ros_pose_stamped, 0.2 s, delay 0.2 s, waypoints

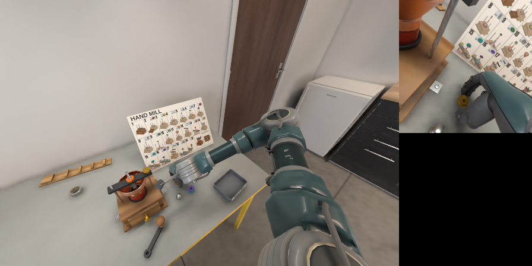R 484 -166 16, 0 0 -100, 100 -1 0, 37, tips 15 20 124, 24 73 125, 7 73 125, -10 41 63, -22 39 57. Base. Camera 125 -52 586, 66 -44 -61, -56 -83 0
pose: {position: {x: 0.4835, y: -0.1665, z: 0.0158}, orientation: {x: 0.711, y: 0.703, z: 0.000, w: 0.003}}
gripper: {position: 0.0374}
thumb: {thumb_x: 0.0147, thumb_y: 0.0204, thumb_z: 0.1242}
index: {index_x: 0.0236, index_y: 0.0728, index_z: 0.1253}
middle: {middle_x: 0.0068, middle_y: 0.0729, middle_z: 0.1251}
ring: {ring_x: -0.0099, ring_y: 0.0405, ring_z: 0.0630}
little: {little_x: -0.0215, little_y: 0.0394, little_z: 0.0574}
base: {forward: 0.0000, left: 0.0000, turn_left: 0.000}

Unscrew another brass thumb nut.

pose: {position: {x: 0.4826, y: -0.1649, z: 0.0343}, orientation: {x: 0.711, y: 0.703, z: 0.000, w: 0.003}}
gripper: {position: 0.0373}
thumb: {thumb_x: 0.0148, thumb_y: 0.0201, thumb_z: 0.1242}
index: {index_x: 0.0245, index_y: 0.0723, index_z: 0.1253}
middle: {middle_x: 0.0067, middle_y: 0.0730, middle_z: 0.1250}
ring: {ring_x: -0.0099, ring_y: 0.0405, ring_z: 0.0650}
little: {little_x: -0.0215, little_y: 0.0394, little_z: 0.0594}
base: {forward: 0.0000, left: 0.0002, turn_left: 0.000}
